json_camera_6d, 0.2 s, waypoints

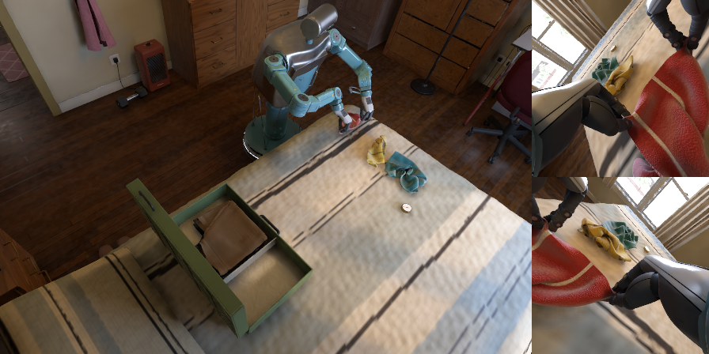R 439 -274 1923, -4 63 77, 70 57 -43, 0, tips 15 35 126, 21 50 126, 3 50 125. L 581 -348 1996, -6 64 77, -41 -72 57, 0, tips 15 -33 125, 21 -49 125, 5 -48 125. Base. Camera 1409, 7 -61 -79
{"right": {"position": [0.439, -0.274, 1.923], "rotation": [0.711, -0.525, 0.468, 0.702, 0.571, -0.426], "gripper": 0.000, "thumb": [0.015, 0.035, 0.126], "index": [0.021, 0.050, 0.126], "middle": [0.003, 0.050, 0.125]}, "left": {"position": [0.581, -0.348, 1.996], "rotation": [-0.912, 0.278, -0.300, -0.405, -0.718, 0.567], "gripper": 0.000, "thumb": [0.015, -0.033, 0.125], "index": [0.021, -0.049, 0.125], "middle": [0.005, -0.048, 0.125]}, "base": [0.000, 0.000, 0.000]}

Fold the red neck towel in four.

{"right": {"position": [0.436, -0.288, 1.895], "rotation": [0.698, -0.535, 0.476, 0.716, 0.539, -0.444], "gripper": 0.000, "thumb": [0.017, 0.054, 0.120], "index": [0.020, 0.038, 0.121], "middle": [0.004, 0.046, 0.123]}, "left": {"position": [0.577, -0.367, 1.971], "rotation": [-0.907, 0.286, -0.309, -0.419, -0.690, 0.591], "gripper": 0.000, "thumb": [0.016, -0.048, 0.121], "index": [0.020, -0.038, 0.121], "middle": [0.004, -0.045, 0.123]}, "base": [0.000, 0.000, 0.000]}
